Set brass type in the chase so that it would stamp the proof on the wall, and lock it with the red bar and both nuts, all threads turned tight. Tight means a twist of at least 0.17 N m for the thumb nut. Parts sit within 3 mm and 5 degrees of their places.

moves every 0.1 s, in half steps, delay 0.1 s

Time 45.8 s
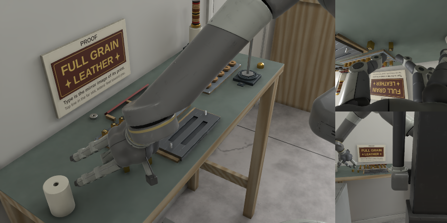C535 R468644408471580553410496457022t500476676i530624657m500522678r470617663e563533405

R499494503489514494500r500508493
R495500504475532491500r500503497
R494500507462550488500
R493500509455562491500
R495500509453566496500
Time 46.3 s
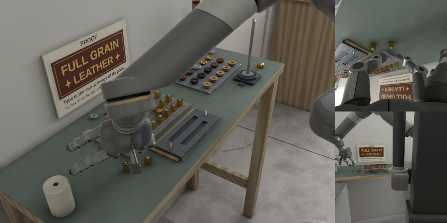C535 R468643408491591540401497486022t500476676i530624657m500522678r470624657e556537414

R498498510458568503500
R499498509466570506500
R500498506472570510500
R500500504479568511500
R502498506485568511500
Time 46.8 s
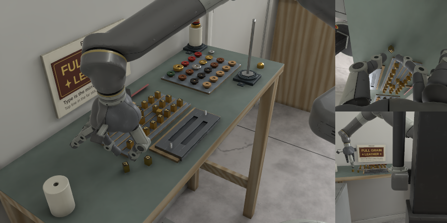C535 R467643410502600509413497550022t500476676i530624657m500522678r470625657e555536425

R502500504491566510500
R501500502497560508500
R501502502500552504500
R501508502501534502500
R500514500501518502500
